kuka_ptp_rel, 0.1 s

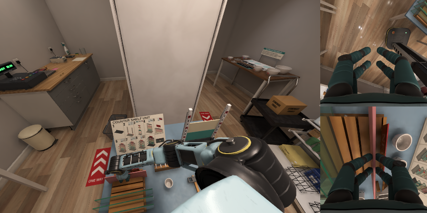R joints 37 8 -74 61 33 -70 87, 444 -42 852, 10 -6 -99, 85 -51 12, 2, tips 19 -9 131, 19 9 132, -19 9 132, -19 -9 132. L joints 95 133 -84 130 -87 100 -92, 204 501 1225, 0 0 -100, 0 -100 0, 12, tips 19 15 131, 19 -14 131, -19 -14 131, -19 14 131. Torso joints 918. Base. Head -40 40. Camera 117 -52 1629, 59 -49 -64, -64 -77 0

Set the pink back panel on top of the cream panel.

R: PTP_REL {A1 0.00, A2 0.05, A3 0.00, A4 0.13, A5 -0.01, A6 -0.06, A7 0.04}
R: GRIP(0.0)
R: SET_thumb({thumb_x 0.0, thumb_y 7.0, thumb_z -4.4})
R: SET_index({index_x 0.0, index_y -9.5, index_z -7.8})
R: SET_middle({middle_x 0.0, middle_y -9.4, middle_z -7.8})
R: SET_ring({ring_x 0.0, ring_y 9.6, ring_z -7.8})
L: PTP_REL {A1 0.01, A2 0.06, A3 0.00, A4 0.02, A5 0.00, A6 0.00, A7 -0.04}
L: GRIP(12.6)
